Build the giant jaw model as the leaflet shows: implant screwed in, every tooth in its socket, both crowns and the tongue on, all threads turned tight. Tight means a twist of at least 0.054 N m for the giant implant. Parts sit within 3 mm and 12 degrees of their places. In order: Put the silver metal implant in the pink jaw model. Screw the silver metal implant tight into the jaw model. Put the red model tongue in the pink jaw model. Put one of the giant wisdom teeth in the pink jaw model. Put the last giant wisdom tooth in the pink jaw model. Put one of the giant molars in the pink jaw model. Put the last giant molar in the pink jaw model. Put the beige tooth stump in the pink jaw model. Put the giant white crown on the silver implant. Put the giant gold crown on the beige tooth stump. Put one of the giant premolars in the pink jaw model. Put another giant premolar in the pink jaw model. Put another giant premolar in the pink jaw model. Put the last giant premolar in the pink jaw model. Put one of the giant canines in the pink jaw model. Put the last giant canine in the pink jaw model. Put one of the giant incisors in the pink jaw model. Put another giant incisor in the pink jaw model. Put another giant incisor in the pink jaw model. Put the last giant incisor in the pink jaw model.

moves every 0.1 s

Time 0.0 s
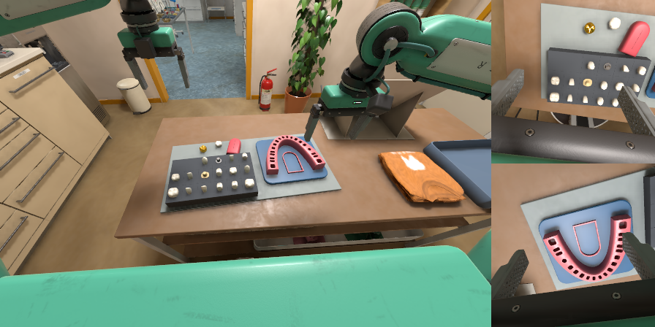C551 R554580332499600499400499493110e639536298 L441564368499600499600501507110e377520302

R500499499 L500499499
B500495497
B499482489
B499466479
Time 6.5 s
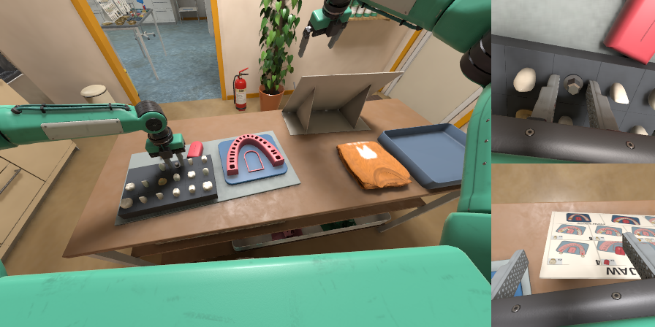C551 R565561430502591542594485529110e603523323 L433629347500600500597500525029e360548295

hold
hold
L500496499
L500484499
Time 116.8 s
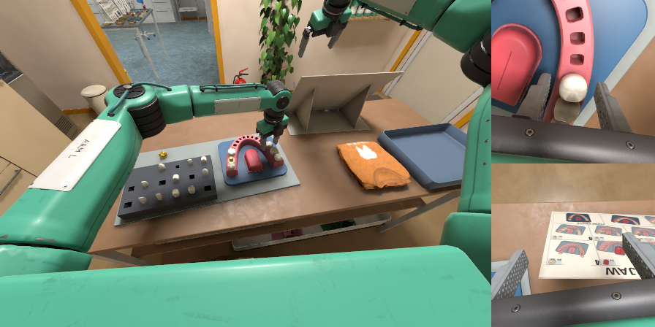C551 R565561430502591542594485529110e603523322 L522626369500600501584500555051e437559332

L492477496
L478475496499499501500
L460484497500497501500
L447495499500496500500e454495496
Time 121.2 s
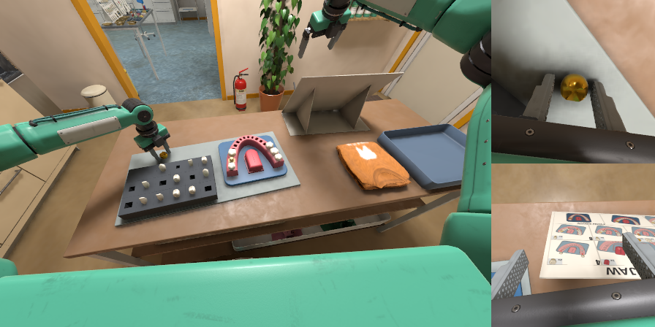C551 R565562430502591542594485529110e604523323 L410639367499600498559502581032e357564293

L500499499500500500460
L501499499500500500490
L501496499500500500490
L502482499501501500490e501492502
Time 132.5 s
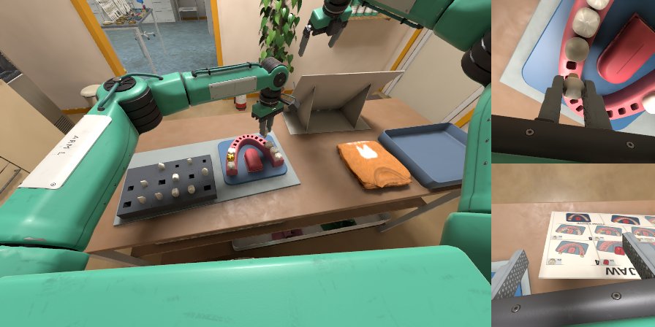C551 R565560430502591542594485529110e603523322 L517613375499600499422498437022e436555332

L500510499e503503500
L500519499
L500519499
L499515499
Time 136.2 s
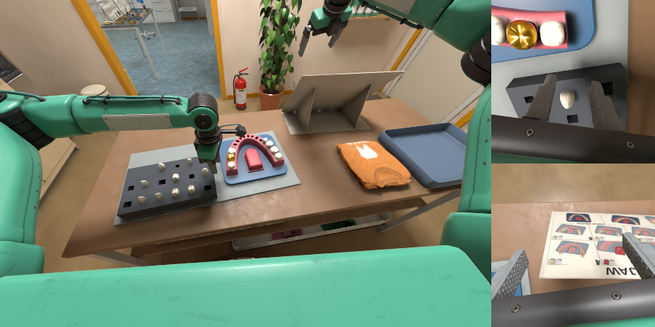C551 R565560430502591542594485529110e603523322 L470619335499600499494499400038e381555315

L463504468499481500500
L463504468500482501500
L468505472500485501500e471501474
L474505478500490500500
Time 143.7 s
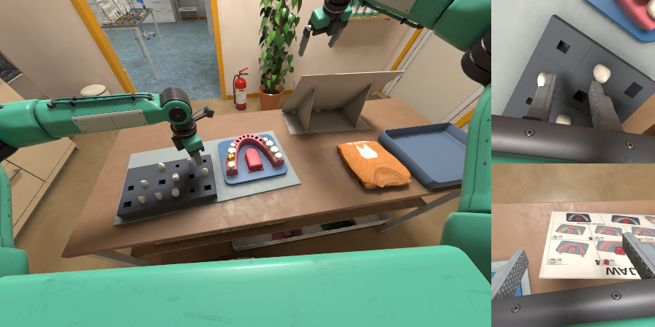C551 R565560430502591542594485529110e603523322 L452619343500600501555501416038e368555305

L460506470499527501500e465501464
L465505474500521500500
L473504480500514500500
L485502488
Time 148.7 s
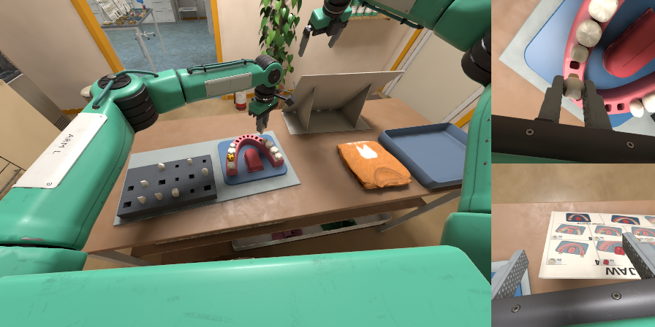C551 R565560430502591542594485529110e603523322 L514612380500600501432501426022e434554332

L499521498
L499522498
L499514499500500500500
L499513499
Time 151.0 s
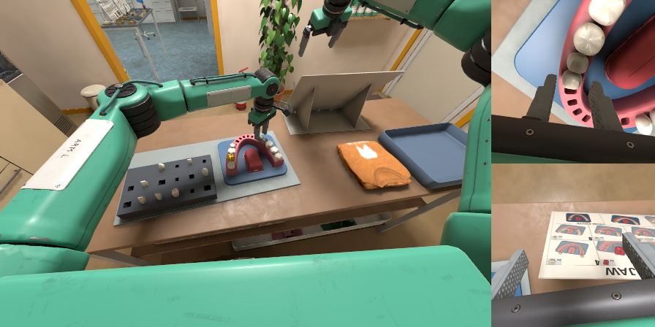C551 R565561430502591542594485529110e603523322 L513620379500600500433500425038e432558332

L466484472500486500500e458490496
L459494466500484500500e451493493
L457500464500483500500e449497490
L458503464499483500500e452499488
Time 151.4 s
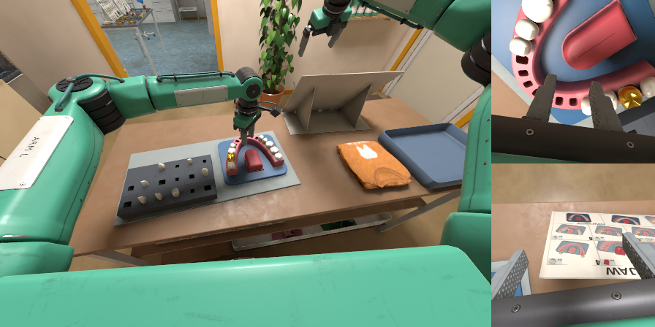C551 R565561430502591542594485529110e603523322 L498616366500600501451501413038e413554329

L458504464499484500500
L457504464499484500500
L457503464499484500500
L457504464499483500500
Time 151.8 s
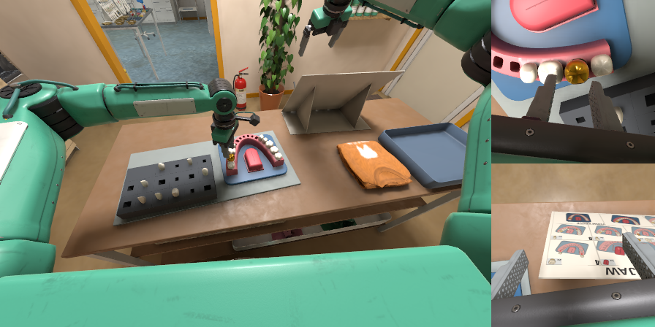C551 R565560430502591542594485529110e603523322 L481617351500600501473501404038e393554322

L458504464499484500500e456501476
L458504463499484500500e459500474
L458503464500484500500e459502471
L458504464500483500500e460503468
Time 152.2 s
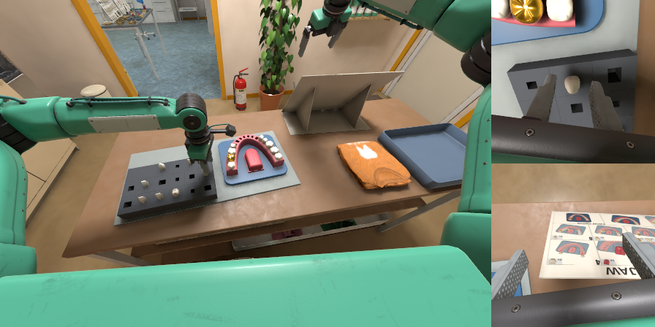C551 R565561430502591542594485529110e603523323 L464619337500600501496501400038e375555311

L457504464499483500500e459503464
L458505464499484500500e463504462
L461504466499486500500
L467503471499489500500
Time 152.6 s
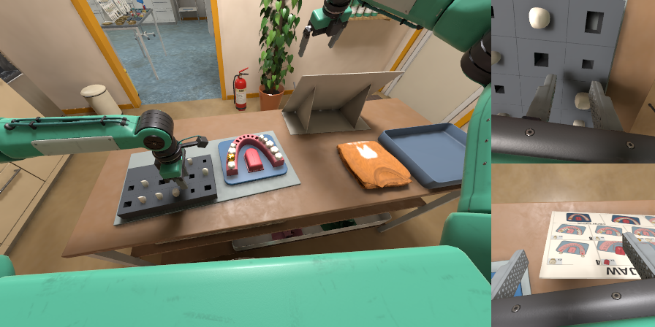C551 R565560430502591542594485529110e603523323 L447621322500600501519501402038e358555294

L477502480499493501500
L489501489
L497500497
L500499500500500500500
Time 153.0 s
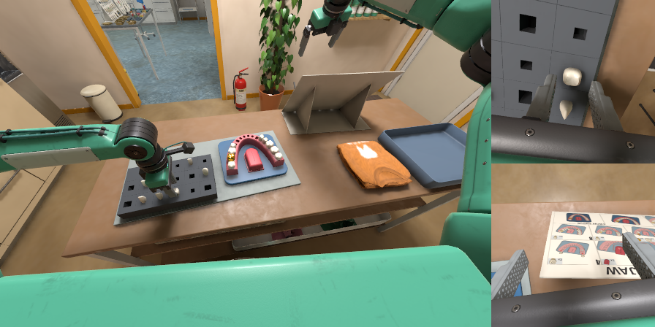C551 R565560430502591542594485529110e603523323 L440621317500600500525500403038e353556287

hold
L500503499
L500512499
L500518500
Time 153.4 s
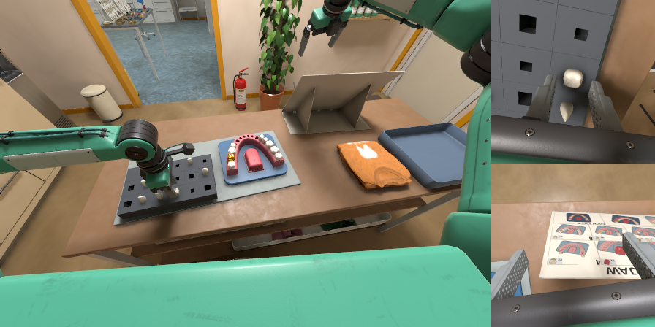C551 R565560430502591542594485529110e603523323 L440624317500600501525501403038e353557288

L500518500
L500512500
L500506499
hold
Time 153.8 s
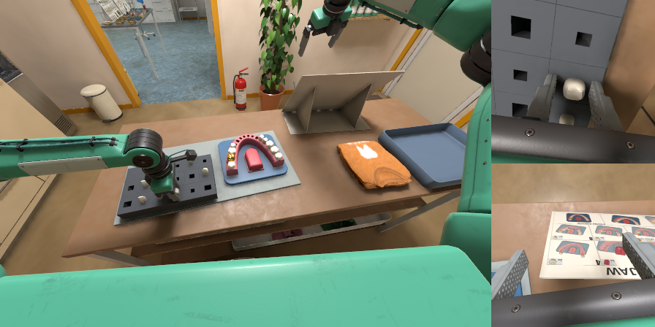C551 R565560430502591542594485529110e603523323 L440629317500600500525500403038e353560288

hold
L500499499500500500462
hold
hold
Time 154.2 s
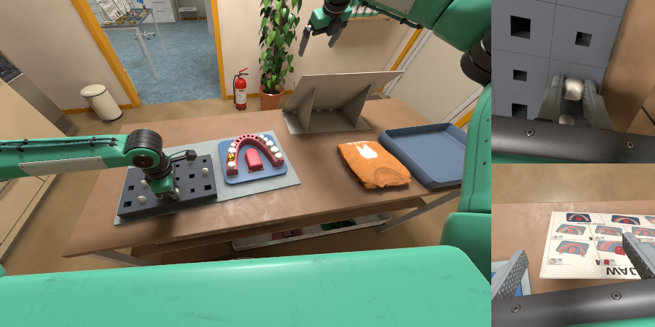C551 R565560430502591542594485529110e603523323 L440629317500600500525500403023e353560288

hold
L500498499
L500487499
L501472500e500484500
L505462504500495500500
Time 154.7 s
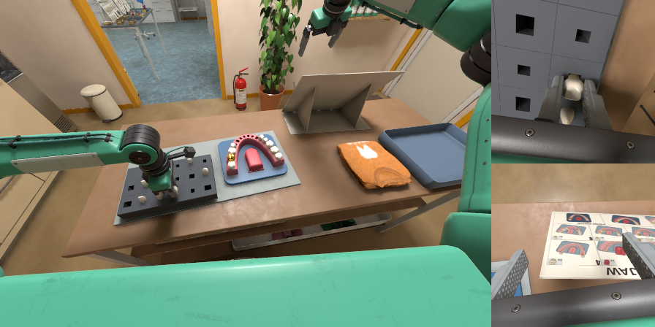C551 R565561430502591542594485529110e603523323 L440624317500600500525500403022e353558287

L511460511500489500500
L520472522500485500500
L528486532500482500500
L532496536500481500500
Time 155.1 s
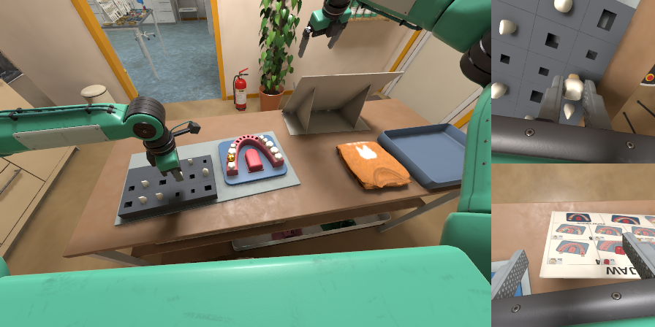C551 R565561430502591542594485529110e603523323 L448613326500600500544500410022e360552297

L532498536500482500500e533495534
L532498536501482500500
L532498536501482499500
L532498537501481499500
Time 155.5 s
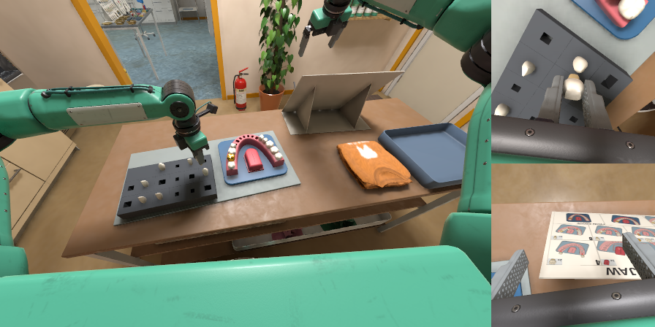C551 R565560430502591542594485529110e603523323 L461612342500600500566500425022e374550310

L532499537501481499500
L532499537501482500500
L532498537501482500500
L531498537501482500500e539499520
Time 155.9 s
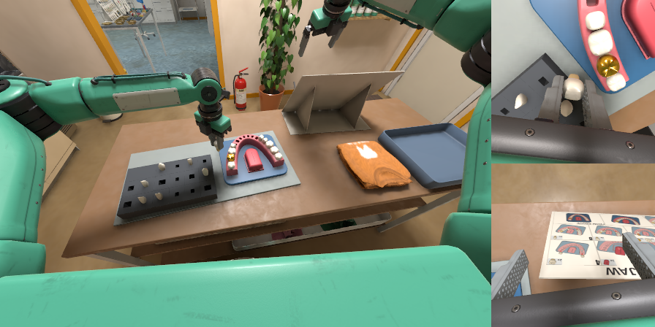C551 R565560430502591542594485529110e603523322 L474612358499600500584500446022e390550320

L530499536501482499500e540498518
L527500532501484499500
L522501526501488500500
L512501515501494500500
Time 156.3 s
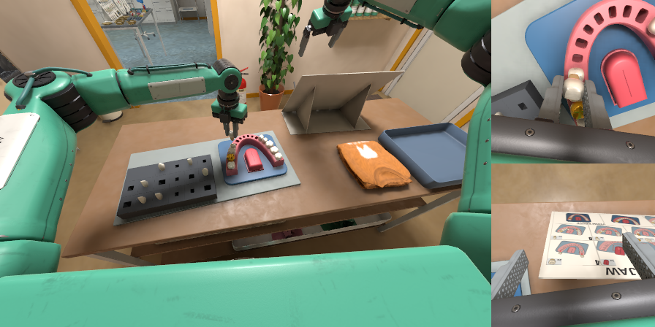C551 R565560430502591542594485529110e603523322 L486612371500600500594500466022e405550326

L504500505
hold
hold
hold
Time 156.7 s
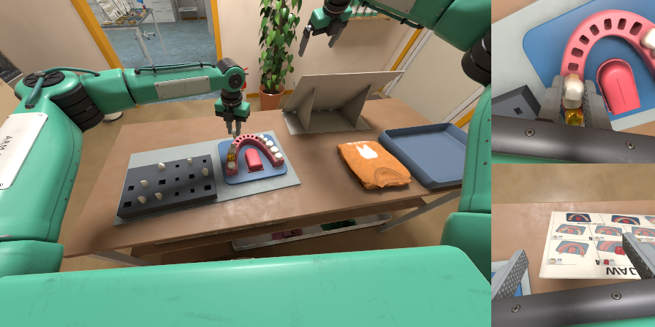C551 R565560430502591542594485529110e603523322 L487612373500600501594501467022e406550327

L499500499
L499500499500499500500
L498500499
hold
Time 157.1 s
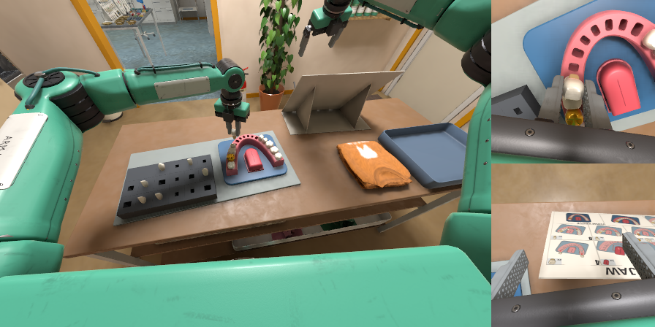C551 R565560430502591542594485529110e603523322 L487613373500600501595501468022e406550327

hold
hold
L500510499
L500520500
L500521500
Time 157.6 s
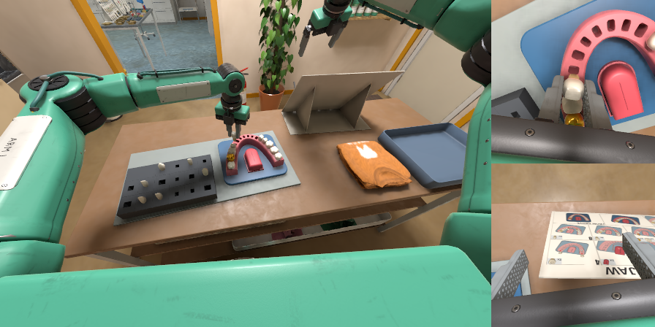C551 R565560430502591542594485529110e603523322 L487617373500600500595501468022e406553327

L499515500
L499514499
L499515498
L500513499
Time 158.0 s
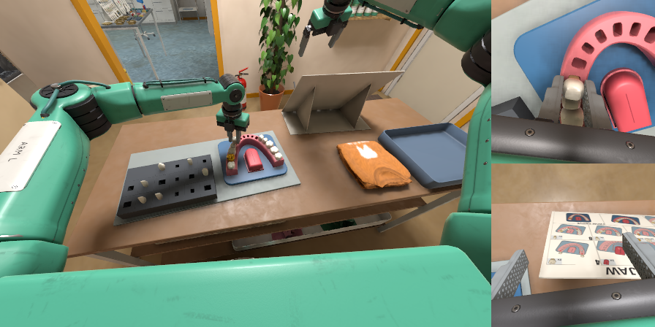C551 R565560430502591542594485529110e603523322 L487624373500600500595500468022e406557327

L499510500
L499505500
hold
hold
L499499499
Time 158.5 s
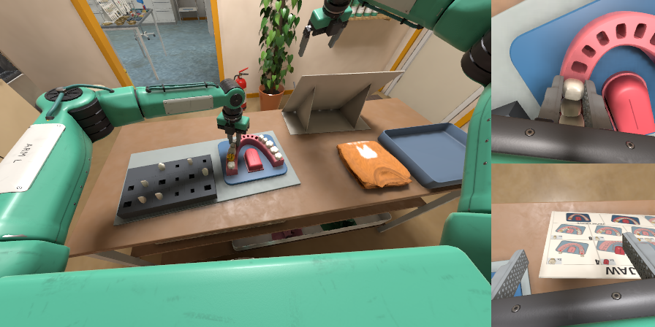C551 R565560430502591542594485529110e603523323 L487626373500600501595501468022e407558328

hold
hold
hold
L499499499500500500514
hold
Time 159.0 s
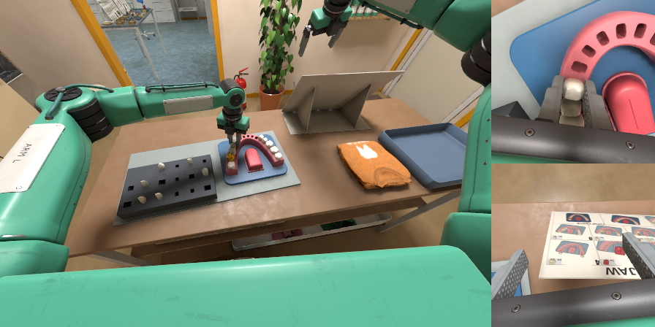C551 R565560430502591542594485529110e603523322 L487626373500600501595500468022e407558327

hold
L500499499
L500498499
L499489499
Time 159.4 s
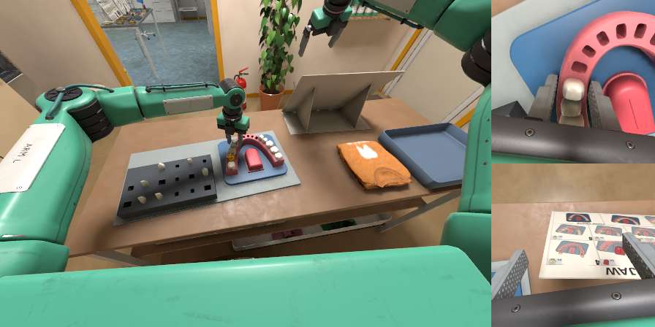C551 R565560430502591542594485529110e603523322 L487626373500600500595501468036e407558327

L498477497500501500500
L491474487500510500500
L482479475500522500500
L475489468500529500500e467495487
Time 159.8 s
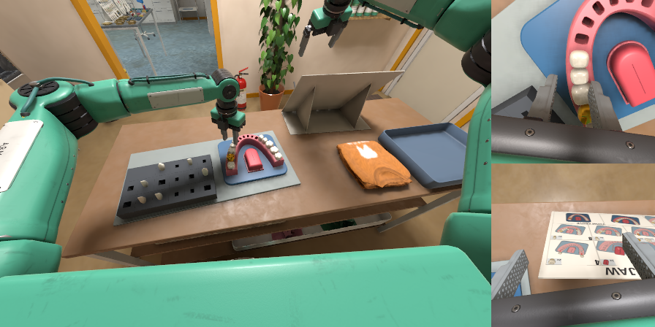C551 R565560430502591542594485529110e603523322 L482617367500600501586500449036e401554325

L472499465500531500500e468497486
L472504463500531500500
L473505463500531500500
L473505462500531501500
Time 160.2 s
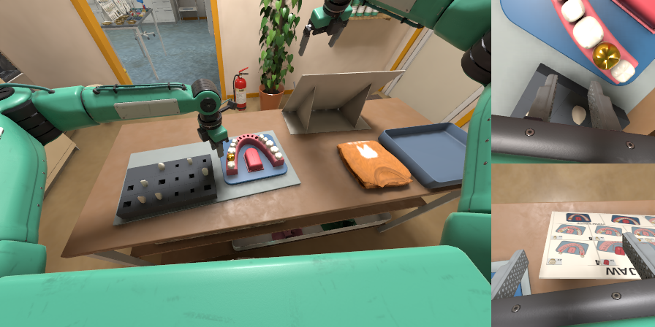C551 R565560430502591542594485529110e603523322 L471618352500600501555501416036e386553318

L472505462500531501500
L476504467499525501500
L481503474499516500500e479500485
L489502484499508500500
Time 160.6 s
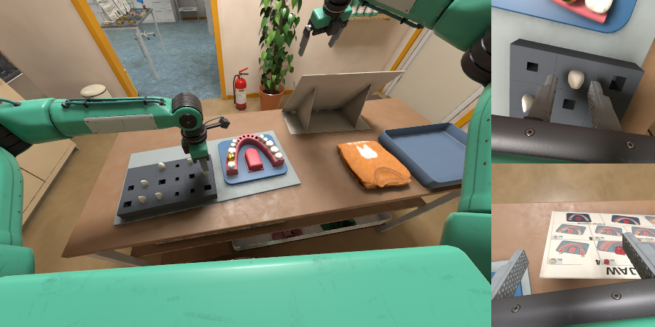C551 R565560430502591542594485529110e603523323 L462620339500600501526501404036e375555311

L495500493
hold
hold
hold
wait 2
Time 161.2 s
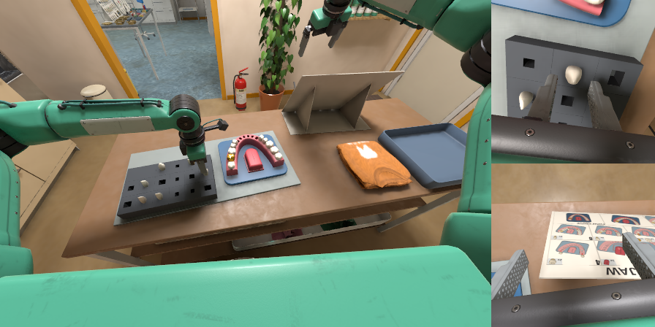C551 R565560430502591542594485529110e603523323 L461620338500600500525500403036e374555310

L501498499
hold
L500499499
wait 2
L500506499
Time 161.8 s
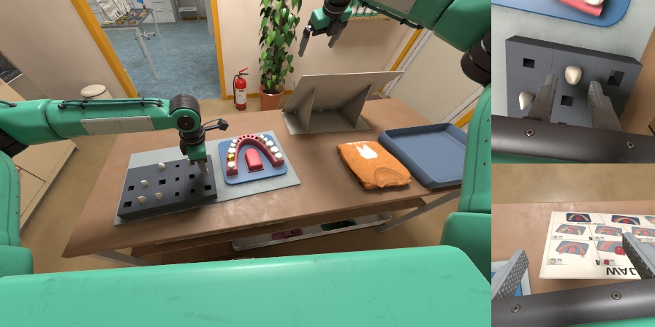C551 R565560430502591542594485529110e603523323 L461620338500600500525500403036e374554310

L500513499
L499518499
L499518500
L500515499
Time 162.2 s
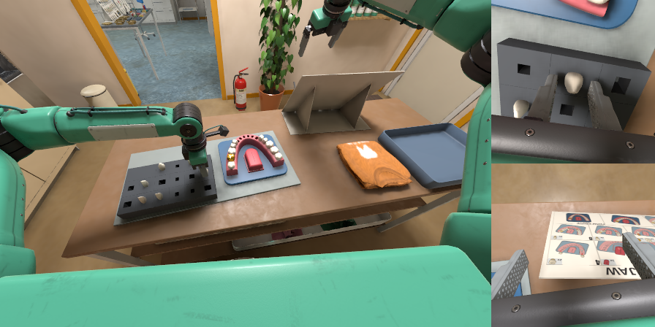C551 R565560430502591542594485529110e603523323 L461627338500600500525500403036e374558310

L500510499
L500505499
hold
hold
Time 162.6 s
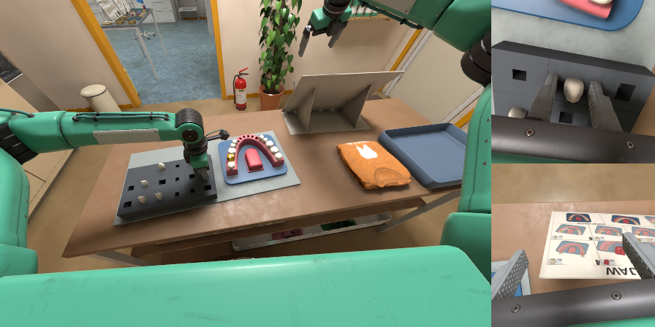C551 R565560430502591542594485529110e603523323 L461630338500600500525500403036e374560310

hold
L500499499501500500464
hold
hold
hold
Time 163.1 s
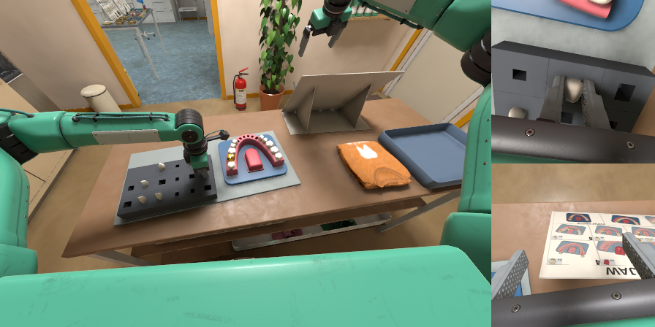C551 R565560430502591542594485529110e603523323 L461630338500600501525501403020e374560310

L500491499
L500476499
L502463501500503500500
L507455505500508500500e508476504
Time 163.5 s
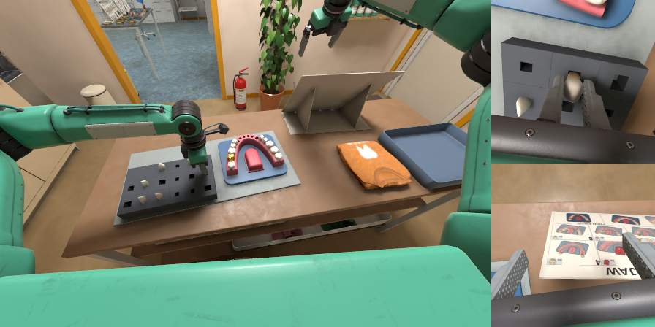C551 R565560430502591542594485529110e603523323 L462622339500600501524501403020e374556310

L517461514499513501500
L529476525500516501500
L537490533500517500500
L539496536500517500500
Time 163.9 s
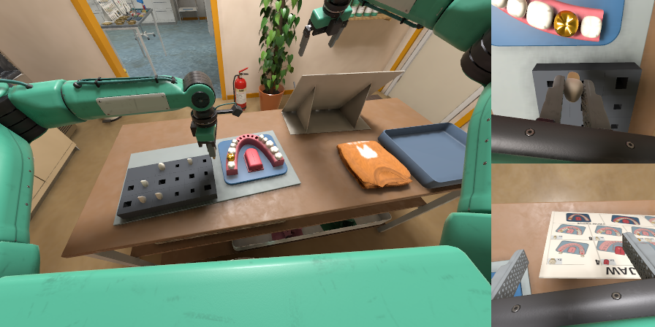C551 R565560430502591542594485529110e603523323 L472610349500600500503500400020e385550317

L539498536501518500500
L539498535501518500500e546502521
L539499535501518499500e546501518
L539500536501518499500
